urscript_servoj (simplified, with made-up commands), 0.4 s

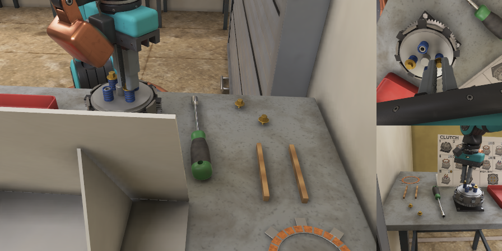R joints -21 -3 108 0 75 63, 579 200 115, 0 0 -100, 67 74 0, 10. Camera 1065 284 391, -79 2 -61, 3 100 0
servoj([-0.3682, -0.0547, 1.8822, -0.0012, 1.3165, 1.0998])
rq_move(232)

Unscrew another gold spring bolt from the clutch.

servoj([-0.3665, -0.0579, 1.8840, 0.0017, 1.3103, 0.0338])
rq_move(255)
